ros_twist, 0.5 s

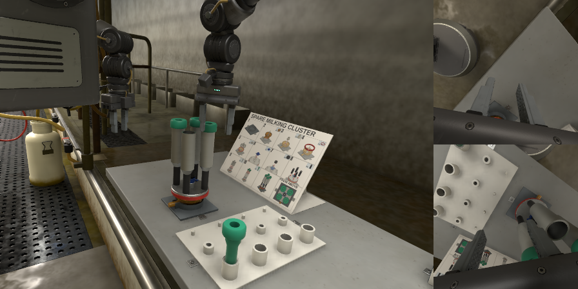R 509 -136 287, 1 1 -100, -37 93 1, 64. L 500 260 214, 0 0 -100, 99 11 0, 35. Base. Camera -111 -530 460, 81 51 -29, 55 -83 7

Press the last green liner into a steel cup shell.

right_twist: {linear: {x: -0.151, y: -0.160, z: -0.100}, angular: {x: -0.02, y: 0.01, z: 0.00}}
right_gripper: {position: 0.064}
left_twist: {linear: {x: 0.000, y: 0.000, z: 0.000}, angular: {x: 0.00, y: 0.00, z: 0.00}}
left_gripper: {position: 0.035}
cmd_vel: {linear: {x: 0.000, y: 0.000}, angular: {z: 0.000}}
